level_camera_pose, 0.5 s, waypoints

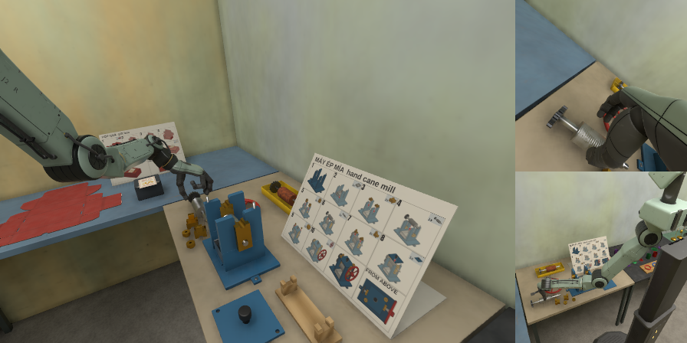R -300 466 952, 1 100 -1, 89 -1 45, 64, tips 19 15 149, 31 98 150, 9 98 150, -13 48 80. Base. Camera 553, -4 38 92, 99 10 0
R425616488501600499589499545064t500500500i500500500m500500500r500500500 B500500500

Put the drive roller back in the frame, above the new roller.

R426631488500600500590500544064i500500501
